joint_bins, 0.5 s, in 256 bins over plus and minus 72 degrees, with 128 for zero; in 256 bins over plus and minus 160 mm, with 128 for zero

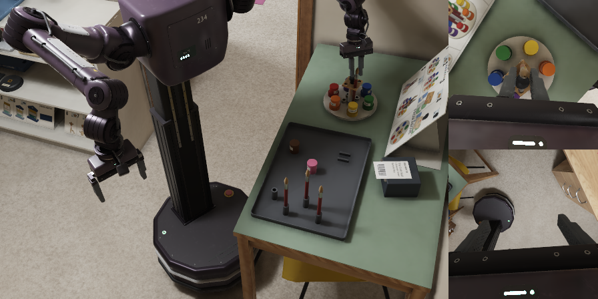R joints -11 132 8 105 -71 38 119, 425 -418 430, 0 0 -100, 0 -100 0, 110. L joints 67 113 -102 97 -42 16 53, 272 591 171, 28 -13 -95, -41 -91 0, 21. Torso joints 914. Base. Camera 1310 -626 1447, -59 35 -73, 57 82 -8

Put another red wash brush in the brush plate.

128 128 128 128 128 128 128 255 129 141 148 140 107 131 128 49 127 128 128 128
